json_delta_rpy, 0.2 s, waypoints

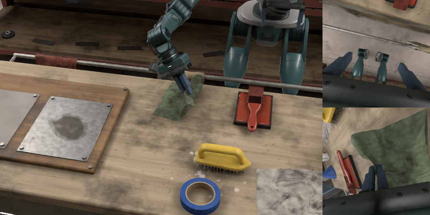R 675 -257 917, 31 53 -79, -10 -81 -58, 7. L 416 24 1058, 0 0 -100, 0 -100 0, 110. Camera 1872 -56 1902, -73 -18 -66, -22 98 -2

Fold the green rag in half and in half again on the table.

{"right": {"position": {"x": -2.6, "y": -18.3, "z": -5.1}, "rotation": {"roll": 7.8, "pitch": -1.8, "yaw": -1.1}, "grip": 0.03}, "left": {"position": {"x": 0.1, "y": 0.3, "z": -0.2}}}
